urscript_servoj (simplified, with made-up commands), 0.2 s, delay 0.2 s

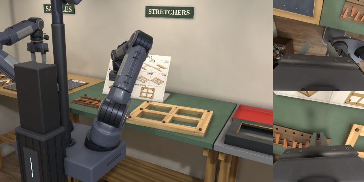R joints -20 35 21 93 -35 62 35, 455 17 82, 17 6 -98, 35 -94 0, 13. L joints -27 -31 -24 100 -34 108 2, 202 399 240, 0 0 -100, 12 -99 0, 59. Torso joints 454. Base. Camera -840 -816 560, 83 46 -30, 49 -87 2
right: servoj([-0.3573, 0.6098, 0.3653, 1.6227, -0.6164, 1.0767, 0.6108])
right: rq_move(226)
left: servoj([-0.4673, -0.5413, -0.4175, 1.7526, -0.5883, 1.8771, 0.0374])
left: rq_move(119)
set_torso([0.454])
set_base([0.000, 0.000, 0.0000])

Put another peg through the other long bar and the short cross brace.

right: servoj([-0.1163, 0.4680, 0.3394, 1.6942, -0.5675, 1.0400, 0.3305])
right: rq_move(255)
left: servoj([-0.4672, -0.5414, -0.4164, 1.7532, -0.5888, 1.8769, 0.0381])
set_base([0.000, 0.000, -0.0002])
